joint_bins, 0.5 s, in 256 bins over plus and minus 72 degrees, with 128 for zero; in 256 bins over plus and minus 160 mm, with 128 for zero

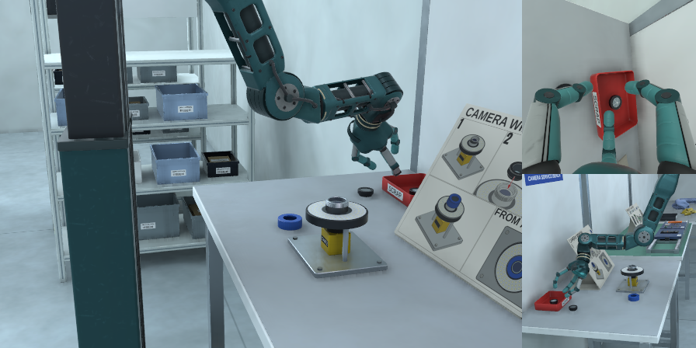R joints -19 17 77 39 -87 31, 528 255 86, 55 40 -73, 80 -50 32, 57, tips 0 -37 152, 32 18 152, -32 19 152. Torso joints 774. Base. Camera -17 -1088 481, 16 94 -29, 99 -17 0

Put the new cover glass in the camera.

127 124 126 130 123 106 98 128 128 128 128 128 128 128 128 128 128 128 128 128
